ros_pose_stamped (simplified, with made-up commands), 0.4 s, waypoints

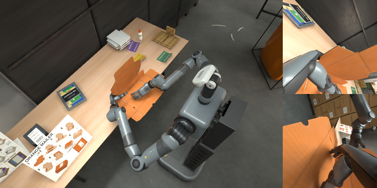R 523 -20 916, 62 -1 -79, 10 99 7, 96, tips 15 -15 121, 30 110 121, 6 107 125, -18 108 121. L 599 102 1033, -4 -99 -9, -92 1 38, 88, tips 17 6 124, 28 -98 125, 6 -99 125, -17 -98 121. Base. Camera 11 598 2237, 32 -40 -86, -82 -57 -4
right_pose: {position: {x: 0.5226, y: -0.0204, z: 0.9164}, orientation: {x: 0.060, y: 0.943, z: 0.014, w: 0.327}}
right_gripper: {position: 0.0960}
right_thumb: {thumb_x: 0.0154, thumb_y: -0.0151, thumb_z: 0.1208}
right_index: {index_x: 0.0295, index_y: 0.1100, index_z: 0.1214}
right_middle: {middle_x: 0.0056, middle_y: 0.1069, middle_z: 0.1248}
right_ring: {ring_x: -0.0181, ring_y: 0.1077, ring_z: 0.1206}
left_pose: {position: {x: 0.5994, y: 0.1017, z: 1.0331}, orientation: {x: 0.605, y: -0.424, z: 0.361, w: 0.568}}
left_gripper: {position: 0.0881}
left_thumb: {thumb_x: 0.0170, thumb_y: 0.0059, thumb_z: 0.1237}
left_index: {index_x: 0.0282, index_y: -0.0980, index_z: 0.1253}
left_middle: {middle_x: 0.0056, middle_y: -0.0994, middle_z: 0.1247}
left_ring: {ring_x: -0.0172, ring_y: -0.0982, ring_z: 0.1212}
base: {forward: 0.0000, left: 0.0000, turn_left: 0.000}

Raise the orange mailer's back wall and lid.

right_pose: {position: {x: 0.5233, y: -0.0215, z: 0.9074}, orientation: {x: 0.059, y: 0.945, z: 0.016, w: 0.322}}
right_gripper: {position: 0.0912}
right_thumb: {thumb_x: 0.0223, thumb_y: -0.0081, thumb_z: 0.1239}
right_index: {index_x: 0.0295, index_y: 0.1058, index_z: 0.1238}
right_middle: {middle_x: 0.0056, middle_y: 0.1064, middle_z: 0.1248}
right_ring: {ring_x: -0.0177, ring_y: 0.1077, ring_z: 0.1206}
left_pose: {position: {x: 0.5566, y: 0.1014, z: 1.0185}, orientation: {x: 0.553, y: -0.507, z: 0.411, w: 0.518}}
left_thumb: {thumb_x: 0.0171, thumb_y: 0.0058, thumb_z: 0.1237}
left_index: {index_x: 0.0282, index_y: -0.0990, index_z: 0.1253}
left_middle: {middle_x: 0.0056, middle_y: -0.0998, middle_z: 0.1247}
left_ring: {ring_x: -0.0164, ring_y: -0.0947, ring_z: 0.1217}
base: {forward: -0.0001, left: 0.0000, turn_left: 0.000}
